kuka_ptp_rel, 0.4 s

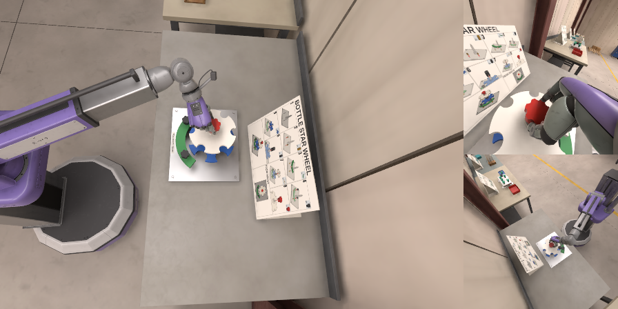R joints -18 100 183 -41 -89 108, 771 95 198, 38 2 -93, 6 -100 0, 22, tips 14 17 122, 15 76 123, 7 33 70, -8 29 64, -17 31 56. Torso joints 587. Base. Camera 702 -308 1054, 14 31 -94, 99 -9 12

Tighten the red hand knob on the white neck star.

PTP_REL {A1 -0.19, A2 -0.04, A3 7.1, A4 -0.20, A5 -1.96, A6 1.94}
GRIP(6.6)
